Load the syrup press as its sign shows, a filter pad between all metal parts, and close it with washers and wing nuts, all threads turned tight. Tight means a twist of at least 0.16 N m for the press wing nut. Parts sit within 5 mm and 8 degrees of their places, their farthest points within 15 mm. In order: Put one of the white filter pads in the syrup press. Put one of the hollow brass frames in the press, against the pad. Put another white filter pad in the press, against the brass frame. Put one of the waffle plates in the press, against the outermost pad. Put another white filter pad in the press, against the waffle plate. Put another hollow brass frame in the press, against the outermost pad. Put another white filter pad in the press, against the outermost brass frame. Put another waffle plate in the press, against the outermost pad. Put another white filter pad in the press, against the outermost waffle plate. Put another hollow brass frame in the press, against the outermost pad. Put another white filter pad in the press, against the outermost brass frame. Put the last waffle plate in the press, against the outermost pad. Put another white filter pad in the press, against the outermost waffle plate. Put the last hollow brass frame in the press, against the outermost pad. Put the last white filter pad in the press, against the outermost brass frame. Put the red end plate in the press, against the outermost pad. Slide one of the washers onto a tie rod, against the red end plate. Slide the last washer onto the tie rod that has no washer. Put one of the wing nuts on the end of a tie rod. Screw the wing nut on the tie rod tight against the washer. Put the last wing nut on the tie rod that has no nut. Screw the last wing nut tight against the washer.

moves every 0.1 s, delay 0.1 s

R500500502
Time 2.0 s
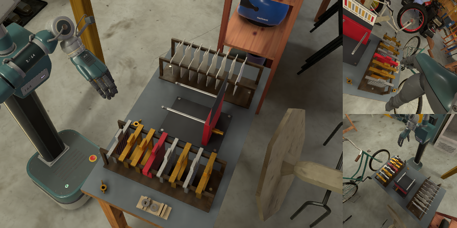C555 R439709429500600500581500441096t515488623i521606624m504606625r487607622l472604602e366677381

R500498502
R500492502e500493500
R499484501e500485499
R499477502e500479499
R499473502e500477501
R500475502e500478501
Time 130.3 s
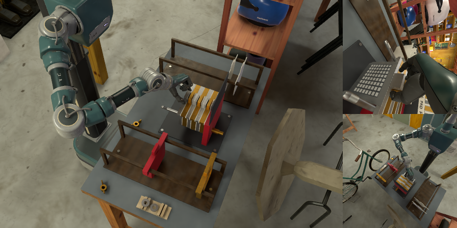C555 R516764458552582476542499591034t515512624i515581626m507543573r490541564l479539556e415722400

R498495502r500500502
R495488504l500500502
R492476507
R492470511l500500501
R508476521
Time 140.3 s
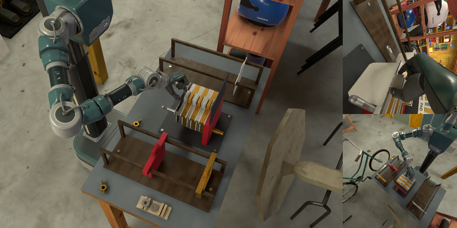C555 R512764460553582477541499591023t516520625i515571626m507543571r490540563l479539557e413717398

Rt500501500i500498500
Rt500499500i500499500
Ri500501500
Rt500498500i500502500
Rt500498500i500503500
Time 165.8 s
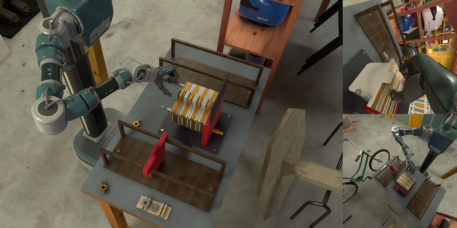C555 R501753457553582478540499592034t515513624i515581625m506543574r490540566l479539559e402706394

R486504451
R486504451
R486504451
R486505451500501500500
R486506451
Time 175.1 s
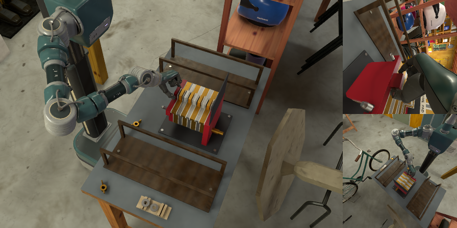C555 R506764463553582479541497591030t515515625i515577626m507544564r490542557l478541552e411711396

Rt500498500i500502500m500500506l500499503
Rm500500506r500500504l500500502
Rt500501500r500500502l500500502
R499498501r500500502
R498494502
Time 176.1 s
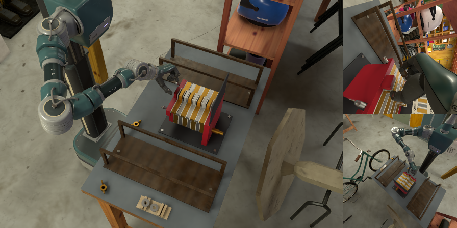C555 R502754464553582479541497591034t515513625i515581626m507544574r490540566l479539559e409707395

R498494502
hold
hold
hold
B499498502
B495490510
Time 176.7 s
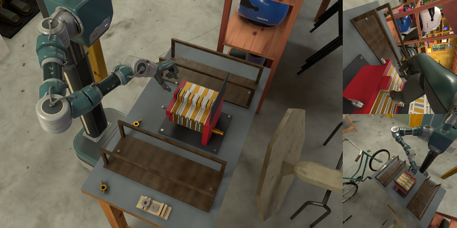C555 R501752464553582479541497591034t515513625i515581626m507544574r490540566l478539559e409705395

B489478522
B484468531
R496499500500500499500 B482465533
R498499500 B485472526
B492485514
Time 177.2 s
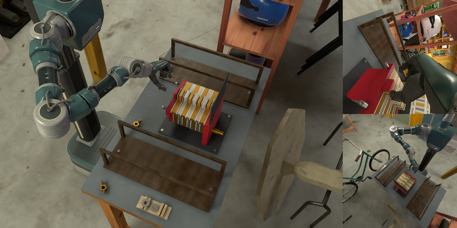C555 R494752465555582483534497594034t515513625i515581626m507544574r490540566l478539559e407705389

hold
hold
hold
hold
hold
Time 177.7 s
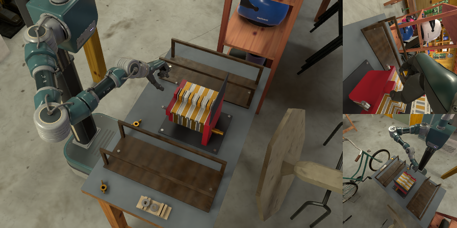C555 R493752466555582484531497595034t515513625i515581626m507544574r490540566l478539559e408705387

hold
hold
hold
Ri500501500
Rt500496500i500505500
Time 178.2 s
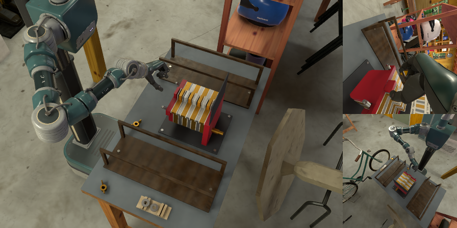C555 R492752465555582485531497595034t515513625i515581626m507544574r490540566l478539559e407705387

Rt500488501i500514501
Rt500480499i500519499
Rt500480498i500518497
hold
hold
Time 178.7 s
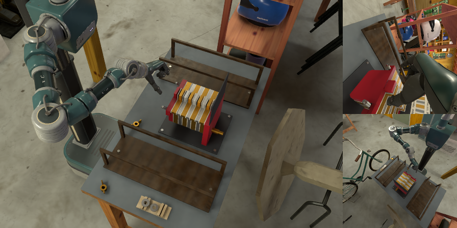C555 R492752465555582485531497595063t515494624i515600625m507544574r490540566l478539559e407705387

hold
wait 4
R500500495500501500500t500508501i500490502
R501501488501502501500t500513502i500485502
R501503475501503503500t500514500i500484496
R499505463502504504500t500512494i500488490
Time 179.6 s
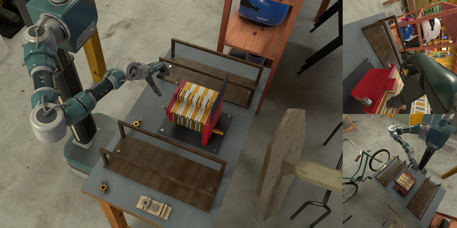C555 R493752463555582484533496594059t515496624i515596625m507544574r490540566l478539559e405705387

R498507454502505505500t500511488i501489483
R497508450503506505500t501511484i502489487
R498508449503507506500t501509488i501494493
R498508449502507506500i500497498
R497507449502506506500i500498500
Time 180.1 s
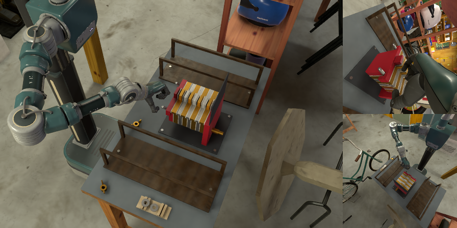C555 R491756439546588484541495591029t516515609i516576608m507544574r490540566l478539559e390703384

R497507449502506506500t500503499i500499500
R497507448502506506500t500504499i500498500e488500500
R497508448502506506500t500502499i500499500e492500500
R497508448502506506500t500501500i500498500e496501500
R497508449502506506500t501503500i501495499m500500498r500501498l500500498e498502500
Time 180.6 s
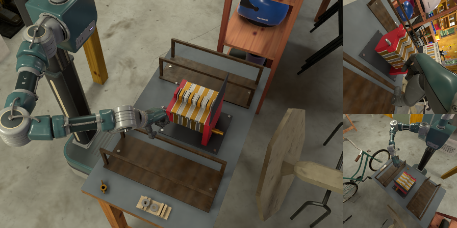C555 R488760411534593485551495586023t516520606i516574607m507544574r490540566l478539559e382704384

R497507448502507506500t501500500i500501500m499500501r500500501l500499500e502502500
R497508448502507506500t500499500i500502500r500500501e507502500
R497508448502506506500m500500501l501500501
R497507448502506506500
R496507448502506506500
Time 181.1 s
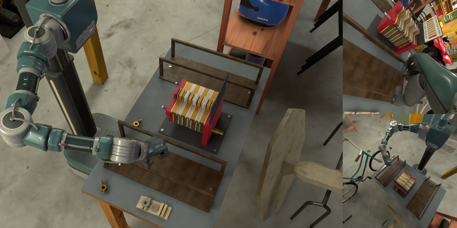C555 R486765383522597487561497579023t516520606i517573607m506544574r490540566l478539559e384705384

R496508449502506506500
R497512451502506505500
R497518456501505505500
R498531473500503503500e528513507
R499545491
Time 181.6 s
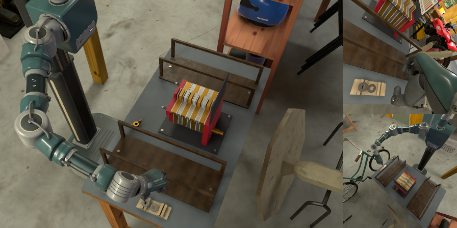C555 R484771357511599491569499573023t516520606i517574607m506544574r490540566l479539559e396709385

R499552500
R498552502
R499548501
R499543501
R500531502499500501500
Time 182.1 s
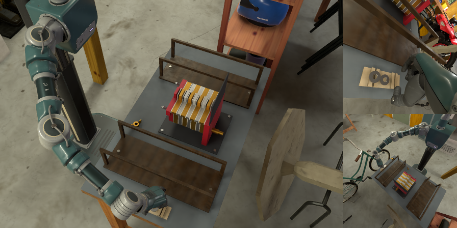C555 R483797354510599491570499572023t516520606i517574607m506544574r490540566l479539559e406722390

R499518502
R499507502499500500500
hold
hold
hold
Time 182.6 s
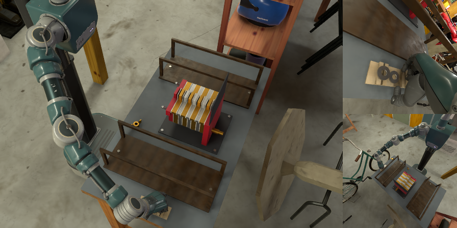C555 R484807354510599491570500572023t516520606i517574607m506544574r490540566l479539559e413728394

hold
hold
R498497503
hold
R498497503
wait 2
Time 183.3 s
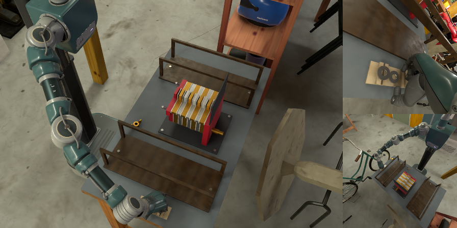C555 R483807354510599490570500572023t516520606i517574607m506544574r490540566l479539559e412728393

hold
R498499504
R497500506
R496501507
R497501507
R498502506
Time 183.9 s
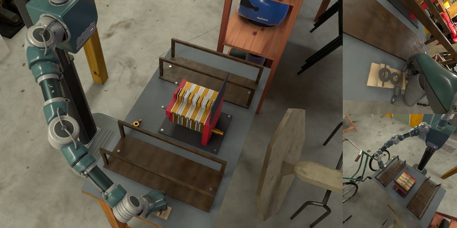C555 R483807355510599490570500572023t516520606i517574607m506544574r490540566l479539559e409727392

R498503505
R498503503
R499503502
R499503502
R499503502
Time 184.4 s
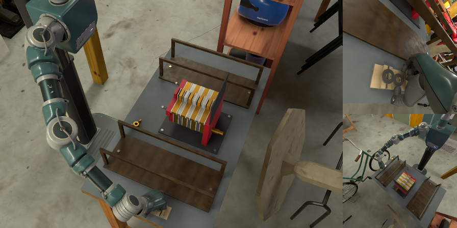C555 R482809356510599490570500572023t516520606i517574607m506544574r490540566l479539559e409728392

R499502502
R499502502
R499503502
R499503502
R499498502
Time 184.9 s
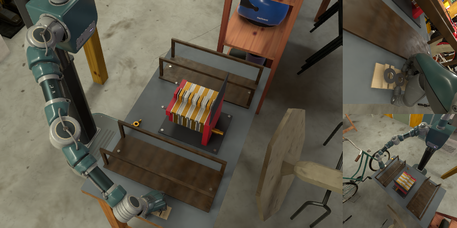C555 R483811356510599490570500572023t516520606i517573607m506544574r490540566l479539559e410730394

Ri499501502
hold
Ri500500501
hold
hold
Rt501505500i501496500
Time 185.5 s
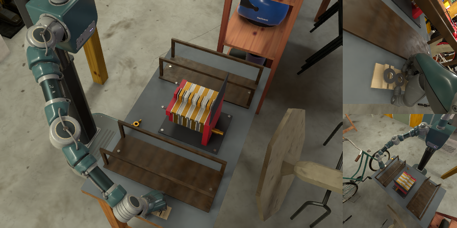C555 R483811356510599490570500572023t516520606i517573608m506544574r490540566l479539559e410730393

Ri501495500
Ri500495500
Rt500502500i500495500
Rt500502500i500495500
Rt500501500i500498500
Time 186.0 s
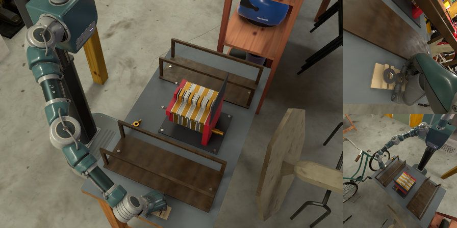C555 R483811356510599490570500572015t517525606i517567607m506544574r490540566l479539559e410730393

Rt500500499r500500499
Rt500502499i500497499m500500497r500500497l500500497
hold
R499500502t501504499i501495499m500500497r500500497
Rt500503499m500500497r500500497l501500498
Rm500500497r500500497l501501498
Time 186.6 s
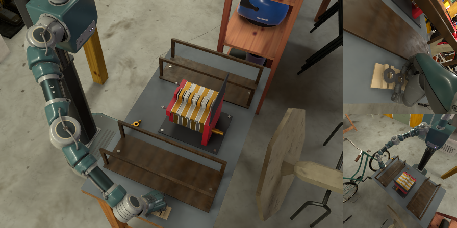C555 R483811356510599490570500572015t517525607i517567608m506544571r490540563l479539557e410730393

R499500503m500500497r500500497l500501498
hold
Rm500500497r500501498l500501498
hold
hold
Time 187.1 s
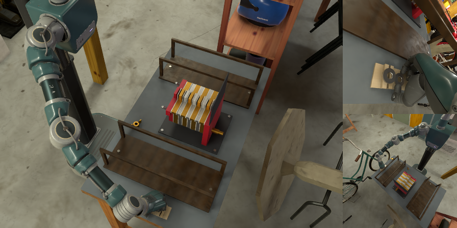C555 R483811356510599490570500572015t517525607i518567608m506544566r490541559l479541553e410730393

R498496503m500501499r499501499l500500499
R498491503
R499481502
R499471502
R499459502
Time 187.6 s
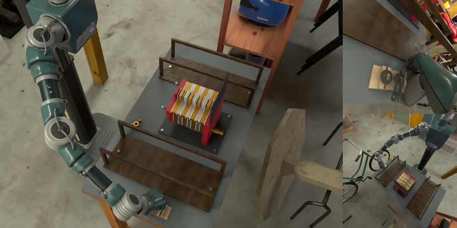C555 R483806356510599490570500572015t517525607i518567608m506545565r490542558l478541552e407727392

R499449503500501500500
R500443503e483472490
R500444505500500499500e487473491
R499453515496496497500
R498464528490492496500
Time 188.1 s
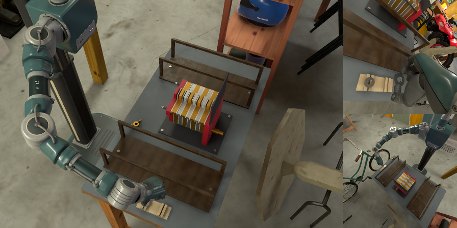C555 R483779357511599489570501572015t517525607i518567608m506545565r490542558l478541552e396714386

R497478541484488494500
R497488549481485491500
R497493552479484490500
R498494552479483490500
R498495552479483491500
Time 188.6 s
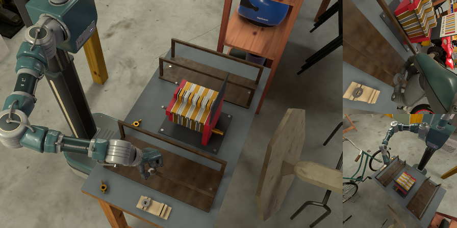C555 R482770377529588462553519583015t517525607i518567608m506545565r490542558l478541552e380707384

R497496552479484491500
R496496552479484491500e493496500
R496498551479483491500
R497500551479483490500
R497504551479483491500
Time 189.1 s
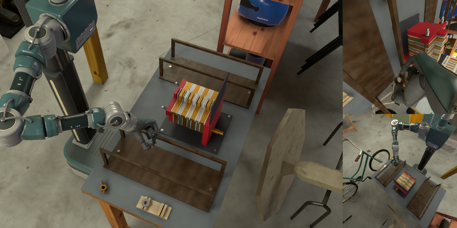C555 R483767403555562444533546583015t517525607i518567608m506545565r490542558l478541552e375706384

R497505549478483491500
R497506547478484490500
R497507547478484490500
R498508546478484490500
R499508545478484490500
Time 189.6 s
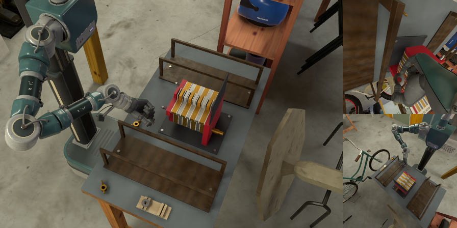C555 R483770428579528446520572567015t517525607i518567608m506545565r490542558l478541552e383714385

R498509545478484490500e527527509
R499509544479484490500e528526511
R501508541480485491500
R505506529485489493500
R507503516491493496500
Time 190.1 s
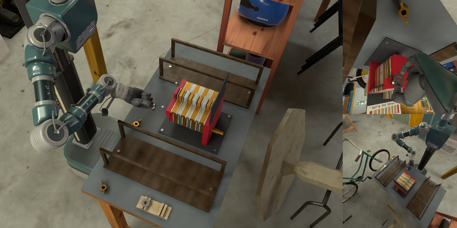C555 R484773450594497465518589541015t517525607i518567608m506545565r490542558l478541552e398729390

R505502506496497498500
hold
hold
hold
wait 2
R501501500
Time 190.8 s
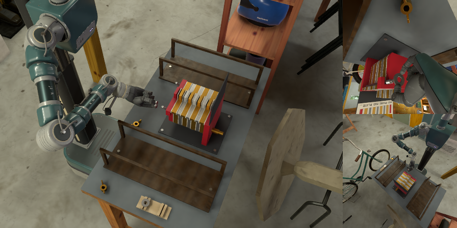C555 R486774453595493469519591537015t517525607i518567608m506545565r490542558l478541552e402732392

R501501499
hold
hold
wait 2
R502499501500501501500
R504499500500501502500
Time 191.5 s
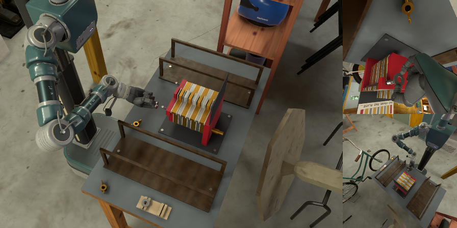C555 R486774452595493469519591537015t517525607i518567608m506545565r490542558l478541552e402732392

R505499499500502502500
R505499499501502502500
R505499499501502502500
R505499499501502502500
R505499499501502501500
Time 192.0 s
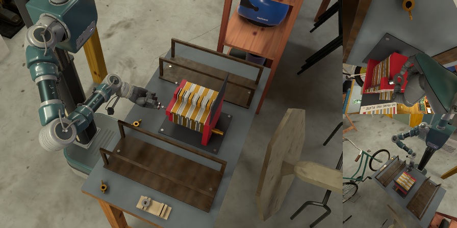C555 R489774451594497465517591538015t517525607i518567608m506545565r490542558l478541552e404731392

R505499499500502501500
R505500499
R505499499500501501500
R504499499
R504499499
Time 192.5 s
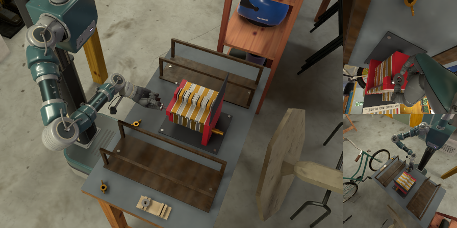C555 R492774449593499463516591538015t517525607i518567608m506545565r490542558l478541552e406730392

R505500499
R505500499
R505500499
R505499498
R505499499
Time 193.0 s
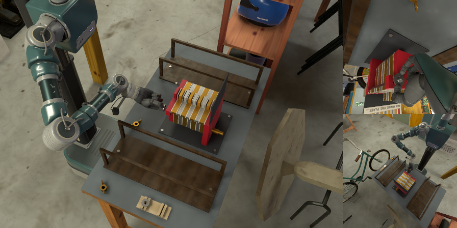C555 R495774448593499463516591538015t517525607i518567608m506545565r490542558l478541552e407730392

R504500499
R502500500
hold
hold
Rt500502499i500497498
Rt500501500i500499500
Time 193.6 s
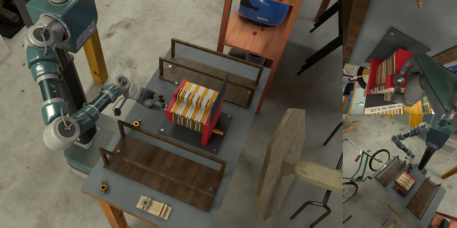C555 R496774447593499463516591538015t517525607i518567608m506545565r490542558l478541552e408729392

Rt500499500i500501500
Rt500498500i500502500
Rt500497500i500503500
Rt499495500i499506500m500499502r500500502l500500502
Rt498493500i499508500m500499505r500499504
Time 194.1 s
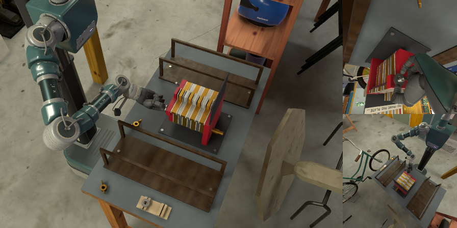C555 R496774447593499463516591538018t517523607i517569608m506545565r490542558l478541552e408729392

Rt499495499i499506499m500499507r500499504l501497503
Rm500500506r500500504l501498503
Rm500500504l501499503
Rr500500502
Rm500500503r500500502l500500502
R499500502l500500502
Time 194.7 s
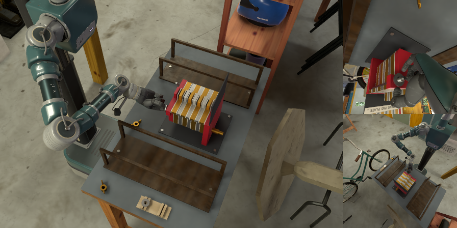C555 R496774448593499463516591538027t516517606i516576607m506543573r490541564l479539558e408729392

R494500504
R487499507m499500502r500499501
R477499511m499500500
R473499513m500500499
R478499511e494504500
